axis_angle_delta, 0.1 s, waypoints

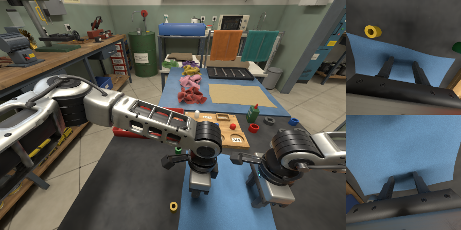R 280 -237 15, 0 0 -100, 99 -16 0, 49. L 307 -70 15, 0 0 -100, 99 -15 0, 50. Base. Head 0 39. Camera 126 0 438, 78 0 -63, 0 -100 0

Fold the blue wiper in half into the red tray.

right position: 0.0 0.0 -0.1; rotation: 0.98 -0.20 0.00 0.5
left position: 0.0 0.0 -0.1; rotation: 0.02 -1.00 -0.08 0.5
base: 0.1 0.0 0.0
head: 0.1 0.0
